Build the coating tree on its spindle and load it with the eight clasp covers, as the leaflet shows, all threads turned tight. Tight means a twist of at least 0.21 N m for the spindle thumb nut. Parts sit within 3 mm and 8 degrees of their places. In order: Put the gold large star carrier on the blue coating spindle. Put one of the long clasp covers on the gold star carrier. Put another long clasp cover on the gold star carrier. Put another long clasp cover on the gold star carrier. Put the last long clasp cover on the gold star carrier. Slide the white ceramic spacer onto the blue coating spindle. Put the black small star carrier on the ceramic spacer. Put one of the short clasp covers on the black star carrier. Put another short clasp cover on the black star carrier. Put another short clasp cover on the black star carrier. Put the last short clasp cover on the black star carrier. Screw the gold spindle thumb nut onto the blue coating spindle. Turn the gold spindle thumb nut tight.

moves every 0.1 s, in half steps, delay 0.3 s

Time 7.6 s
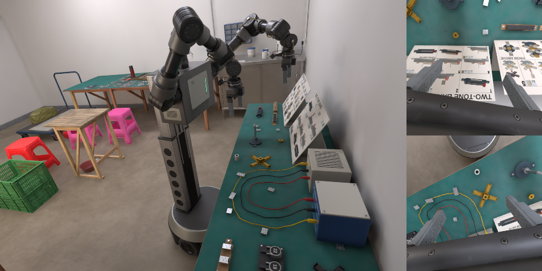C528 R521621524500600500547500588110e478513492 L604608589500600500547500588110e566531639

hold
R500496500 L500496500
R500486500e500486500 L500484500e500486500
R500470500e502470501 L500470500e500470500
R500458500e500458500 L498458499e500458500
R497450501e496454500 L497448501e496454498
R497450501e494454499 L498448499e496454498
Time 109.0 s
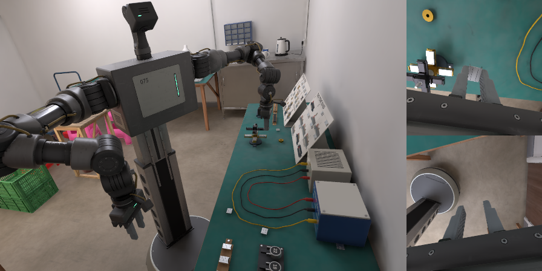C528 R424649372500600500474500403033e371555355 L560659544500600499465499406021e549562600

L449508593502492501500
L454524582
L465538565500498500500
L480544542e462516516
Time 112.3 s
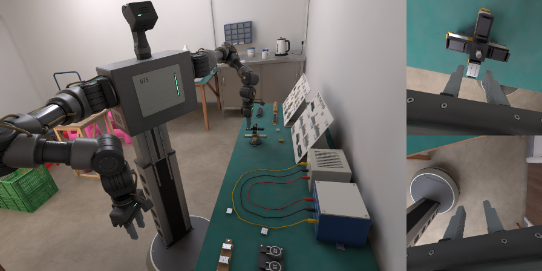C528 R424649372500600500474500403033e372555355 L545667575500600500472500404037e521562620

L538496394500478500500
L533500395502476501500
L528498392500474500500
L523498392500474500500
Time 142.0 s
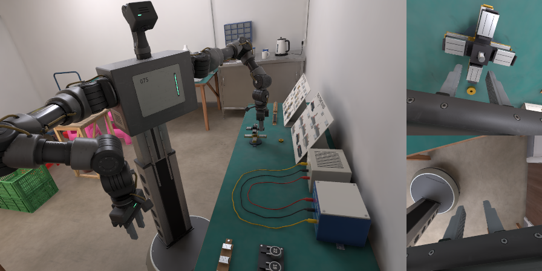C528 R424649372500600500474500403033e372555355 L562675572500600500529500596044e542558606

L523452494502510501500
L545456492500520500500
L558472490499528502500
L560488489499532502500
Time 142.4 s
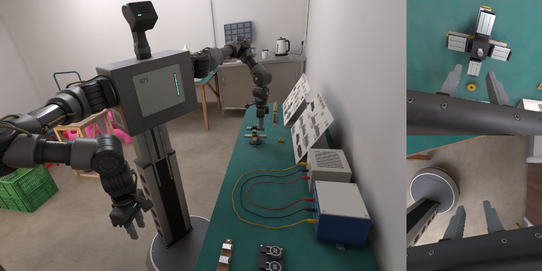C528 R424649372500600500474500403033e372555355 L564668571500600500532500595044e539556608

L561500487500536500500
L560508489501536498500
L555520491501536498500
L548530491500534500500
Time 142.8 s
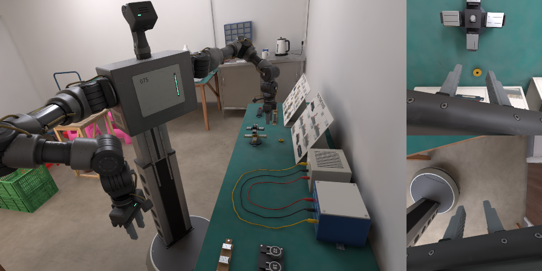C528 R424649372500600500474500403033e372555355 L576664569499600500553501585044e544557605

L538544493500534500500
L530554495500534500500
L519562499501526498500
L513566498501518498500
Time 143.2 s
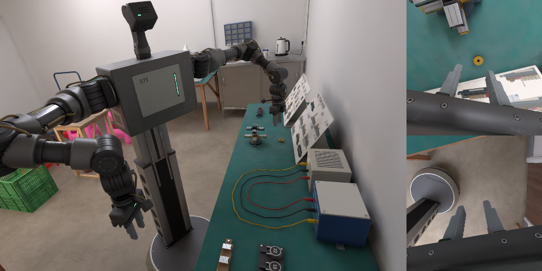C528 R424649372500600500474500403033e372555355 L587671567499600499573501568044e551561597

L507558499
L503544499
L500524500
hold
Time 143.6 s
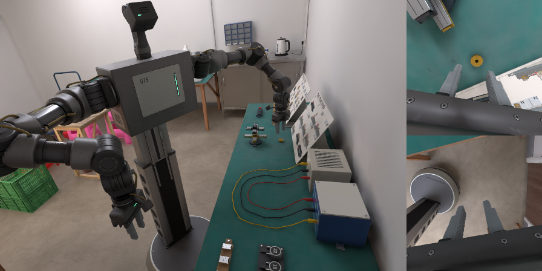C528 R424649372500600500474500403033e372555355 L590684567499600500582500557044e558567589

hold
hold
hold
L504516502500508500500
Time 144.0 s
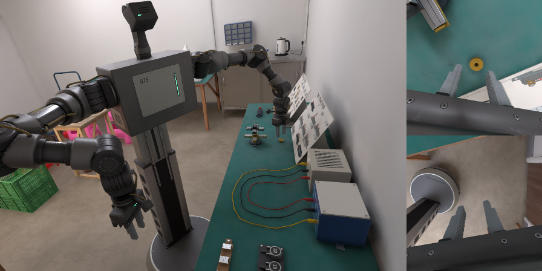C528 R424649372500600500474500403033e372555355 L590687567500600500582500557044e558568588

L505534503498514499500
L505542503500514500500
L503542504500512500500
L502536501
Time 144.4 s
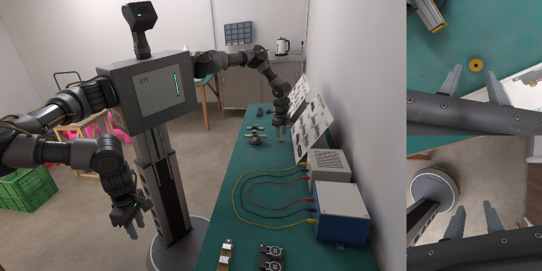C528 R424649372500600500474500403033e372555355 L591691567500600500585500553044e559570586

L498528499
L497514501
hold
hold
